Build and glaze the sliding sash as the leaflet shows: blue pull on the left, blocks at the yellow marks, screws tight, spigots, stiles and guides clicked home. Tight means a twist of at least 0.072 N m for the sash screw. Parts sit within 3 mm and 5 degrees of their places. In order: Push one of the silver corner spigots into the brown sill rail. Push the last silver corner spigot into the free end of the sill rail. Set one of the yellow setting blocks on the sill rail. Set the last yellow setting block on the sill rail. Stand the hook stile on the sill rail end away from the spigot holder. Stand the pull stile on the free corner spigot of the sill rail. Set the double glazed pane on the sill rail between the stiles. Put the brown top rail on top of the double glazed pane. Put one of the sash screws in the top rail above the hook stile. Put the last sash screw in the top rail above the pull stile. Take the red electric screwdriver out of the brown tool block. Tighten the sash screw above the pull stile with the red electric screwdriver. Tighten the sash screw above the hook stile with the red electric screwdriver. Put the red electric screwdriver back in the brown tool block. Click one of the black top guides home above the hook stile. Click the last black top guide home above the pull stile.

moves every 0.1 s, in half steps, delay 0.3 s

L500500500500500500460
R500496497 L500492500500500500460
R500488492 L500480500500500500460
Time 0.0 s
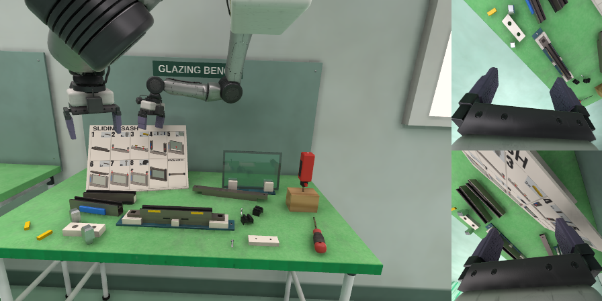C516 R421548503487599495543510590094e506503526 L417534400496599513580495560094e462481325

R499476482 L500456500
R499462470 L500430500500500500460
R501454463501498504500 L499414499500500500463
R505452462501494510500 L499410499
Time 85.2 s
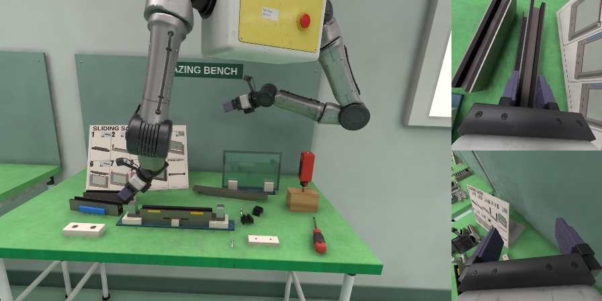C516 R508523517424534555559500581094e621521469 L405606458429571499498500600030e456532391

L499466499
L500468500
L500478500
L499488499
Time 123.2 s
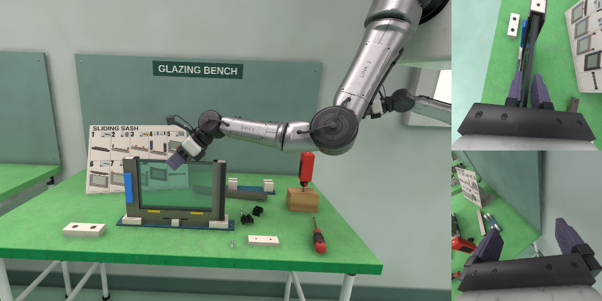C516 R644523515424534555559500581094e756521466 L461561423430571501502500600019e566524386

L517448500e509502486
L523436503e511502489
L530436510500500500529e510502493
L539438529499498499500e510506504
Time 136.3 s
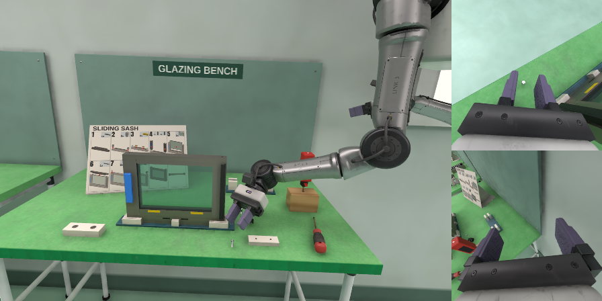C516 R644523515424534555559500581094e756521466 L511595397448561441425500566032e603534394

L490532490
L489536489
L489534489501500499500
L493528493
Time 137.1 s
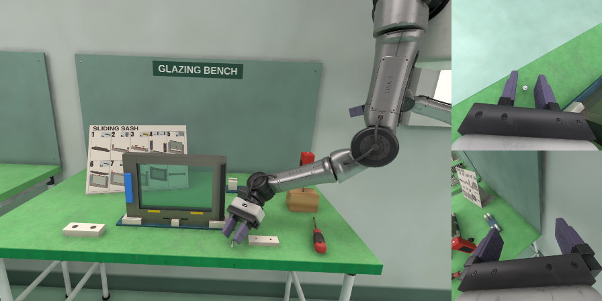C516 R644523515424534555559500581094e756521466 L508605394448562441424500566032e597534395

L501500499500500500468
L500500500
hold
hold
hold
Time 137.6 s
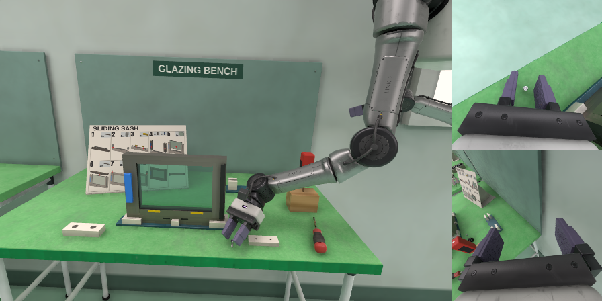C516 R644523515424534555559500581094e756521466 L508606393448562441425500566032e596534395

hold
hold
hold
L500496500
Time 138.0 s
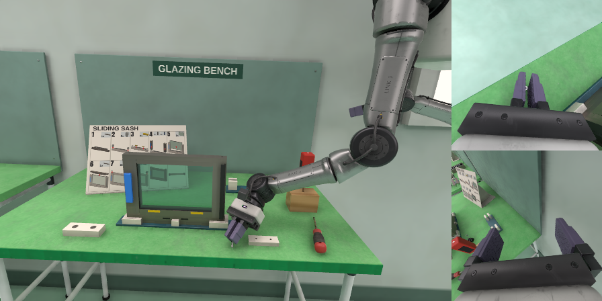C516 R644523515424534555559500581094e756521466 L508606393448562441425500566008e596534395

L500490500
L500480500
L500470500
L499468499
L499474499
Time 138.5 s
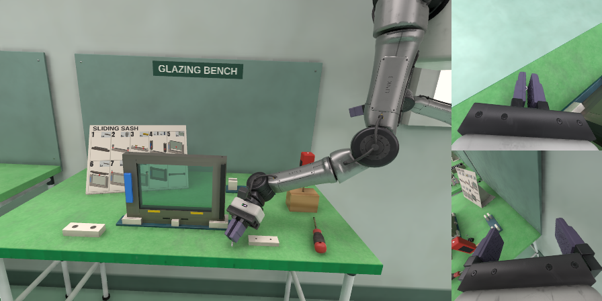C516 R644523515424534555559500581094e756521466 L508605393448562441425500566008e597534395

L499486499
L500494500
hold
hold
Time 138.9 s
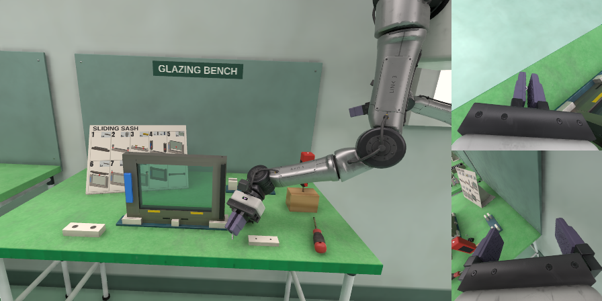C516 R644523515424534555559500581094e756521466 L508599393448562441425500566008e599534393

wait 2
L499486501500502500500
L499466504500504500500
L497436508500508500500e526498486
L494414511500512500500
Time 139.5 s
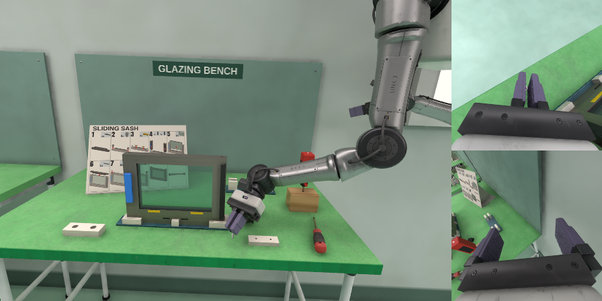C516 R644523515424534555559500581094e756521466 L508598393448562441425500566008e600534392

L494396514500514500500
L493388515499516501500
L491388520499516501500
L490390524499516501500
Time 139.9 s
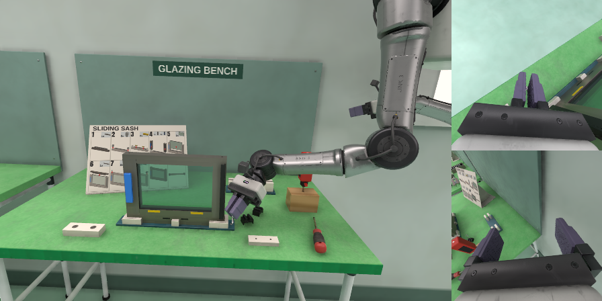C516 R644523515424534555559500581094e756521466 L507584395445562445429500571008e604533389

L485390531500516500500
L484394538500516500500e477500497
L481406552500516500500e466504514
L476424565499516501500
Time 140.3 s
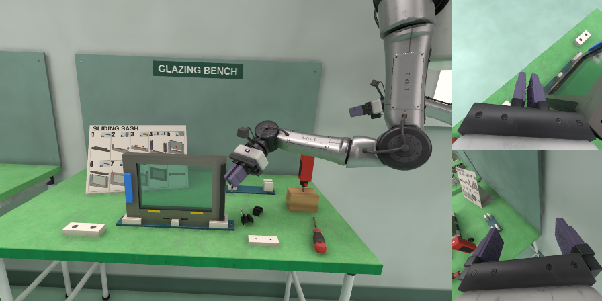C516 R644523515424534555559500581094e756521466 L506561400438562451438500578008e606532383

L472452575499514501500
L473480576500512500500
L479502559500510500500
L488510534
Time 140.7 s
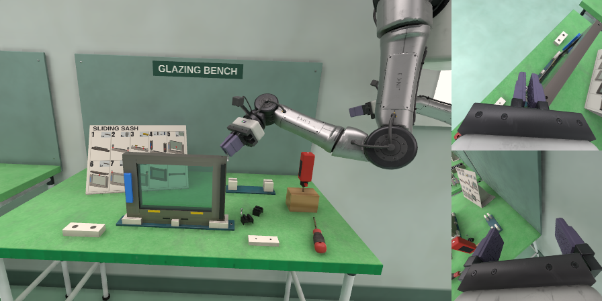C516 R644523515424534555559500581094e756521466 L502543411433561458447500585008e600532385

L496510513
L500508506
hold
hold
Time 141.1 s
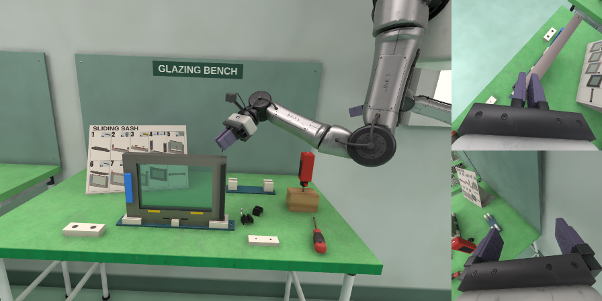C516 R644523515424534555559500581094e756521466 L498543421431561462452500587008e593533391

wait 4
L501500499
hold
hold
hold
L497502500
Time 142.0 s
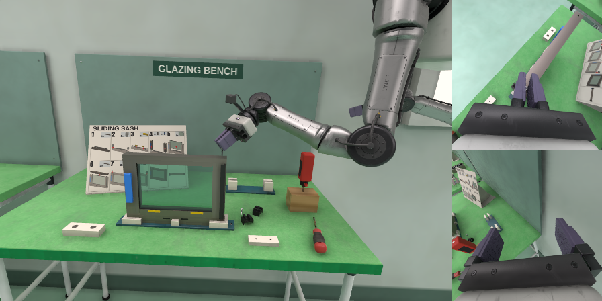C516 R644523515424534555559500581094e756521466 L498544422431561462452500588008e593533391

L497504500
L497506500
L500506500500502500500
L500508500
L500510500
L500510500
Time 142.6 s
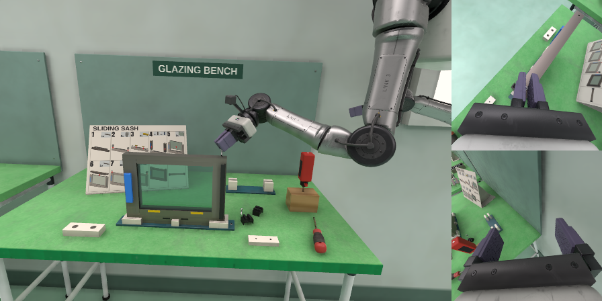C516 R644523515424534555559500581094e756521466 L498545421431561462452500587008e593533391

L501508501
hold
L500502500
hold
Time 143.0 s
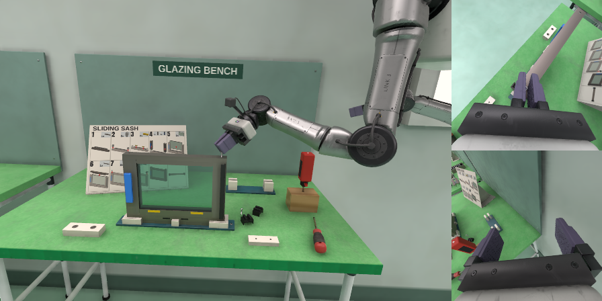C516 R644523515424534555559500581094e756521466 L498547421431561462452500588008e594533390

hold
L500506500
L500510500500500500514
L501508499500500500508
hold
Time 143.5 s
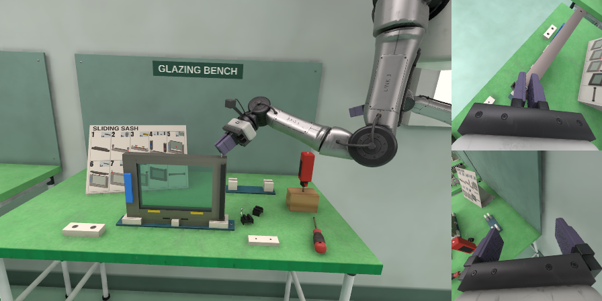C516 R644523515424534555559500581094e756521466 L498547422431561462452500588008e594533390

L500500500
hold
hold
hold
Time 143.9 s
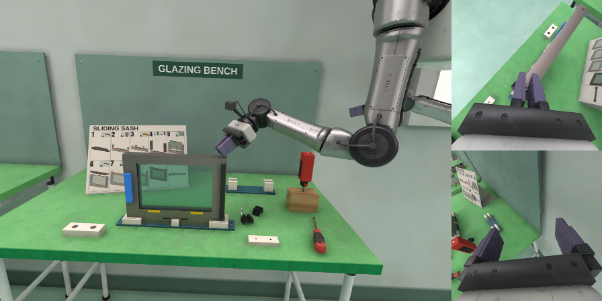C516 R644523515424534555559500581094e756521466 L498549421431561462452500588013e594533390

L503490503
L507480504
L515464510500502500500
L525456515499506499516
L541462528500516500500e521500496
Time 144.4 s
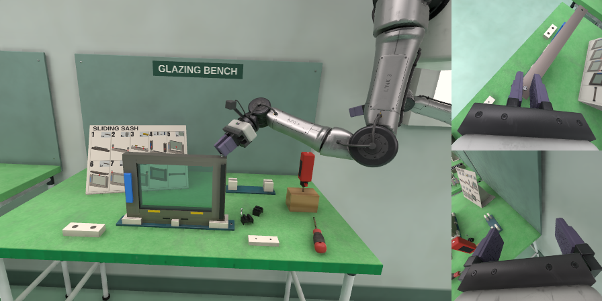C516 R644523515424534555559500581094e756521466 L498547422431561462452500588016e594533390

L552480539500526500500e536500485
L556514543501534499500
L550544540500538500500
L540570533500540500500
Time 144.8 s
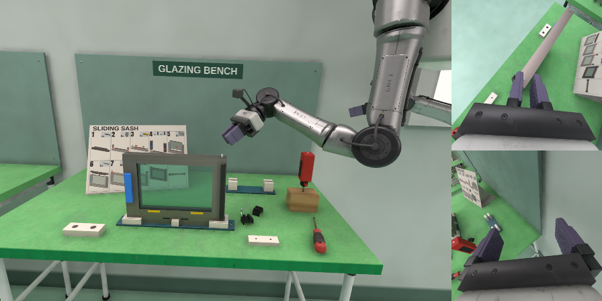C516 R644523515424534555559500581094e756521466 L504540426428561468459500591016e596533390

L532584527500542500500
L524592522500542500500
L518594519500542500500
L517596517501542499500e492482457
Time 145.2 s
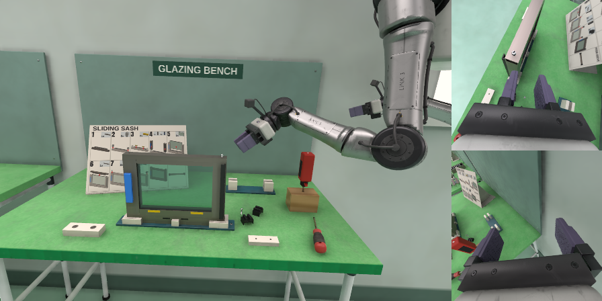C516 R644523515424534555559500581094e756521466 L514550434422562488485500599032e604532382

L514594514501540499500
L513596513501540499500
L511594511500542500500
L510592510500542500500
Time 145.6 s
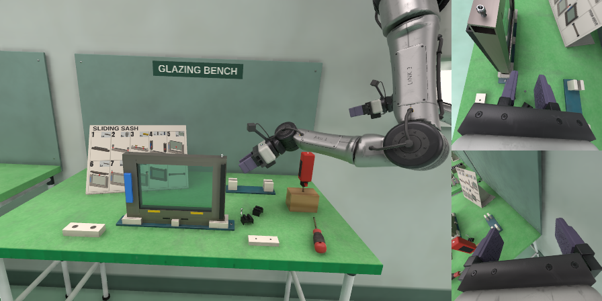C516 R644523515424534555559500581094e756521466 L518569438422562511514500599032e605528371

L510586507500538500500
L506566506501528499500
L504542504501518499500
L501520501
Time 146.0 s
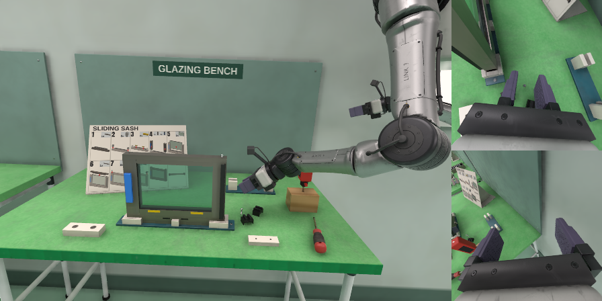C516 R644523515424534555559500581094e756521466 L520590441429562535544501590032e598525366

L500508500500504500500
hold
hold
L499506501
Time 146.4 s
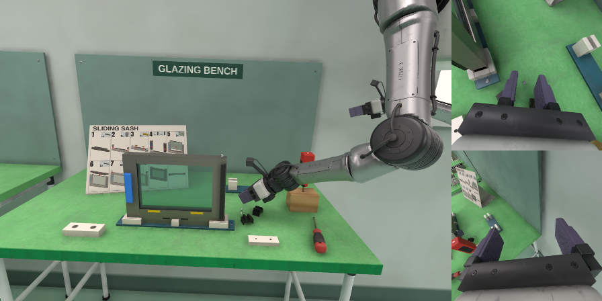C516 R644523515424534555559500581094e756521466 L521595441433562541551500586032e596526367

L497512503
L494522506
L490532507
L489538508500498500500
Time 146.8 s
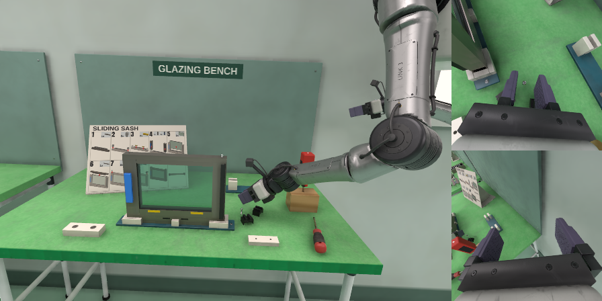C516 R644523515424534555559500581094e756521466 L521596441433562541552500585032e595526367

L489536508
L491526506
L494516503
L496508501
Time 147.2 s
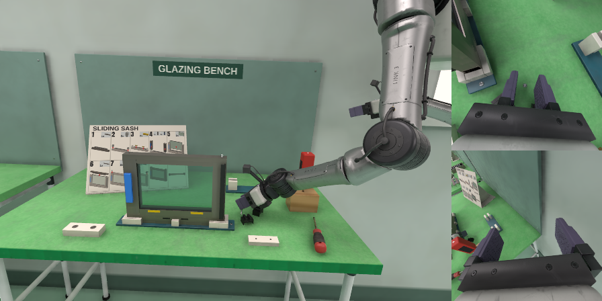C516 R644523515424534555559500581094e756521466 L519603443432562541551500586032e595528373

hold
hold
L500500500500500500468
hold
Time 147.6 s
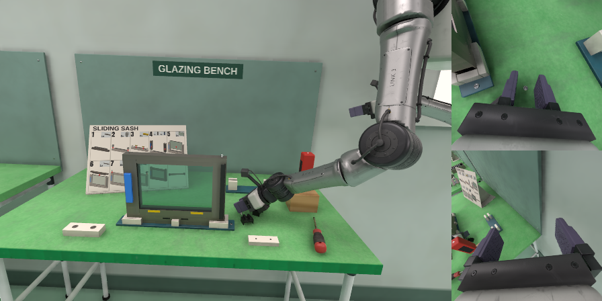C516 R644523515424534555559500581094e756521466 L517606444432562541551500586032e596530378

hold
hold
hold
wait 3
Le504500501
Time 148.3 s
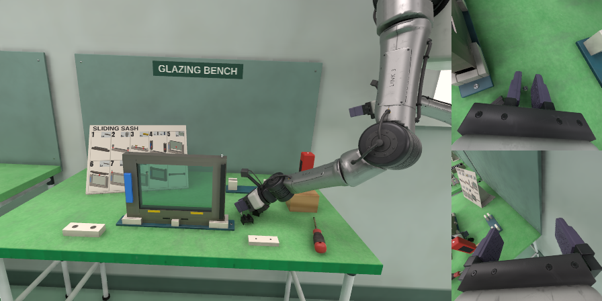C516 R644523515424534555559500581094e756521466 L517606444432562541551500586016e595530378

L500494500
L500486500
L499474499
L499466499
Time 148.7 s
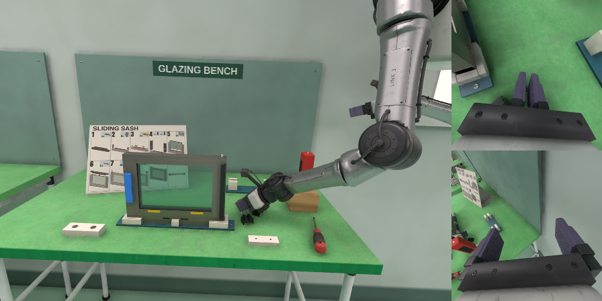C516 R644523515424534555559500581094e756521466 L517606444432562541551500586008e596530378

L499470499
L500478500
L501490501
hold
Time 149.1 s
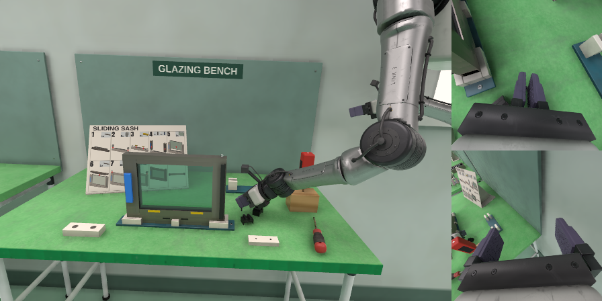C516 R644523515424534555559500581094e756521466 L517601443432562540551500586008e594528374

hold
hold
L496486499500498500500
L490468498500496500500e492492483
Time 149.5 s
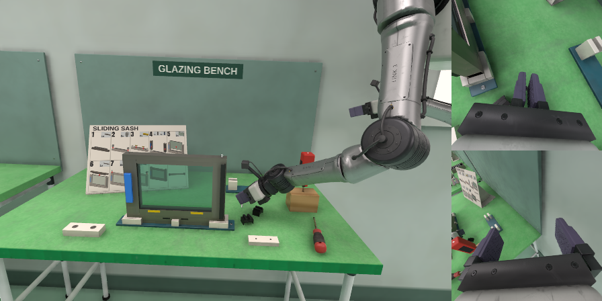C516 R644523515424534555559500581094e756521466 L517599444432562541551500586008e593527371

L479440495499494501500e481484471
L472416494499490501500e472478463
L465402492500488500500e464472460
L461398491500488500500e460472464
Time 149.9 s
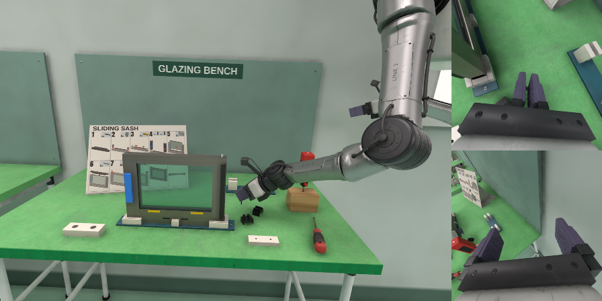C516 R644523515424534555559500581094e756521466 L516594443432562539550500587008e592526370

L455398491500488500500e455472471
L449398491500486500500e454474478
L444402491500486500500e449474485
L439406489500488500500e445474489
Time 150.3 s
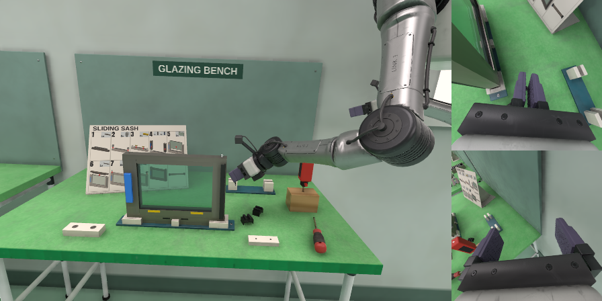C516 R644523515424534555559500581094e756521466 L509574441429562533542500591008e586521362

L431412486500488500500
L424418485500486500500
L415426484500486500500
L410436484499486501500e439472512
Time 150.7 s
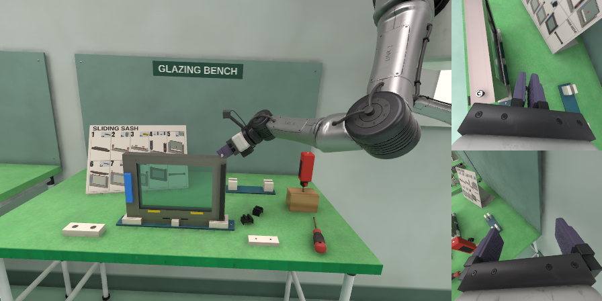C516 R644523515424534555559500581094e756521466 L497554439426562527534500594008e575516358

L401446481499488501500e440474519
L398458481500488500500e442476523
L394470480500486500500
L393482478500486500500
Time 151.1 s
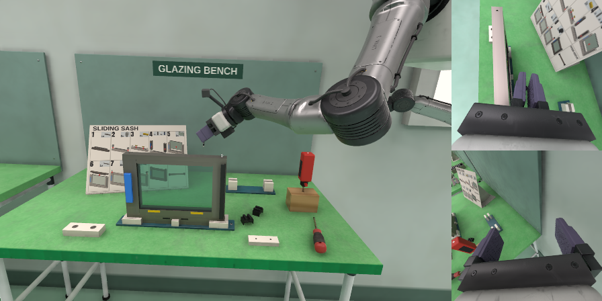C516 R644523515424534555559500581094e756521466 L480540436424562519525501597008e562509359

L393494478500488500500
L390506478500488500500e451484550
L391516480500486503500
L396526481500486503500
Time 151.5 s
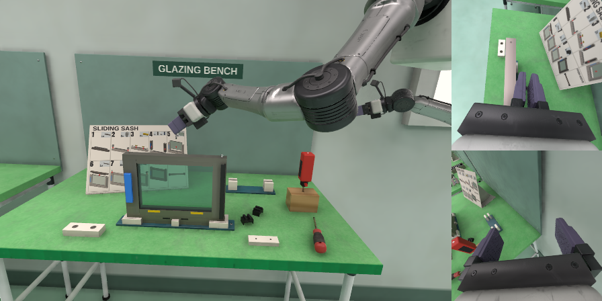C516 R644523515424534555559500581094e756521466 L458534431422562512516500599008e550504364

L404532481500488500500
L417532483500490500500
L445528489
L470524495499496501500
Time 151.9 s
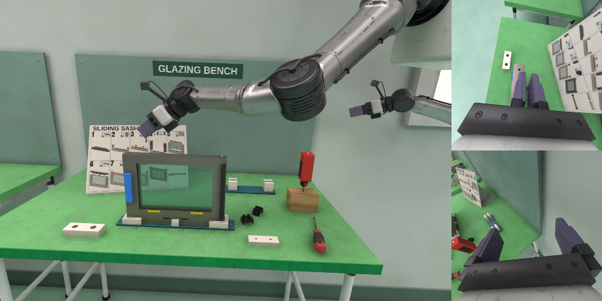C516 R644523515424534555559500581094e756521466 L435538427421561505506500600008e539501376

L490518498
L499510501500500500500
hold
hold
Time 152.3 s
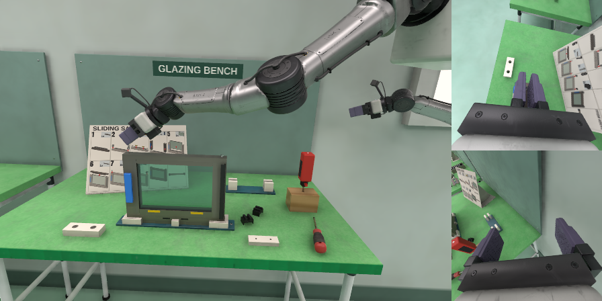C516 R644523515424534555559500581094e756521466 L425543424421561501502500600008e533498387

hold
L500502500
L499504499
L500506500
L500508500
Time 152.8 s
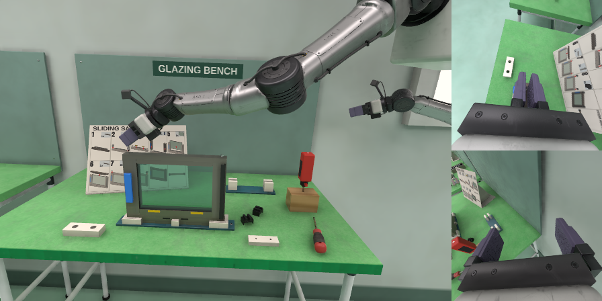C516 R644523515424534555559500581094e756521466 L425544425421561502502500600008e533499388

L500512500
L500514500
L500512500
L500508500
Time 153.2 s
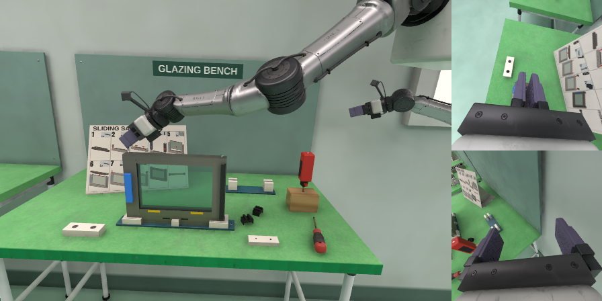C516 R644523515424534555559500581094e756521466 L425545424421561501502500600008e533499388

L500504500
hold
hold
L500506500
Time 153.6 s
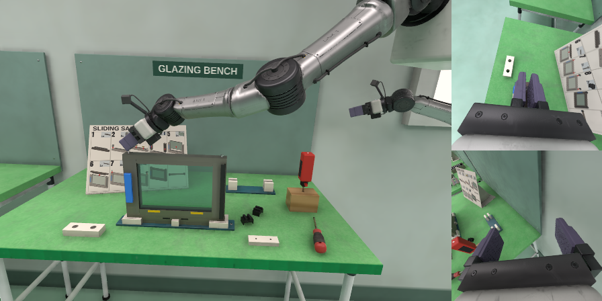C516 R644523515424534555559500581094e756521466 L425547424421561501502500600008e533499389

L500510500500500500515
L501510501500500500508
L500504500
hold
L500498500
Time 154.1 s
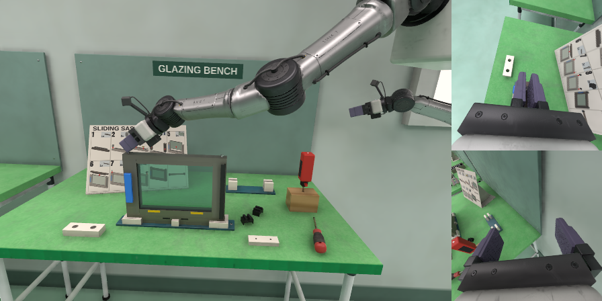C516 R644523515424534555559500581094e756521466 L425549424421561502502500600008e533500390

L503492500
L507482499e506504486
L516468499500502500500
L528458503497504500540
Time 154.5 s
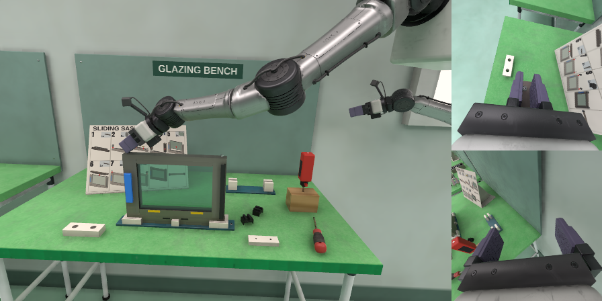C516 R644523515424534555559500581094e756521466 L425548425421561501502500600016e533500390

L548462506494512503540
L569472511491520506540
L590488516489528508540e544508422
L600496520486532508540e548508426
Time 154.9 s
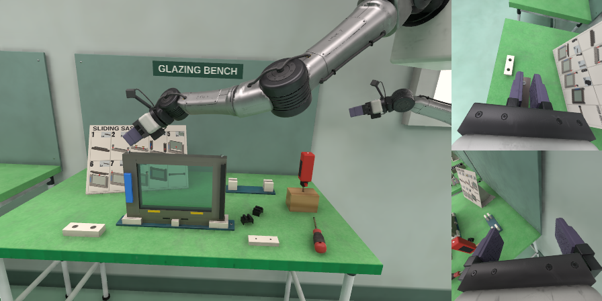C516 R644523515424534555559500581094e756521466 L429542425421561502504502600016e535500384

L607502522486534508533
L607500522486536508500
L609500523487538507500
L610500524489538505500e538486441
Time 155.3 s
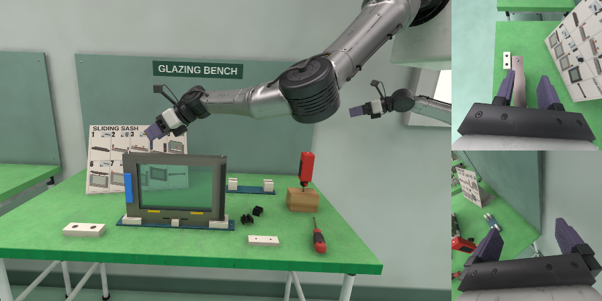C516 R644523515424534555559500581094e756521466 L448539428419558513523511597046e543501369

L613500524491538503500e538486447
L616502525491538503500
L614502523493538501500
L613504524494538500500
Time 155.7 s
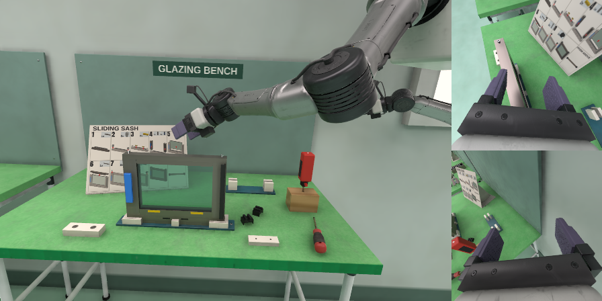C516 R644523515424534555559500581094e756521466 L470539433422556528546521586066e551498355

L614504526496538499500e519474462
L616506525496538499500e519478468
L617506523497538497500e516478471
L616506522497538494500e510476476
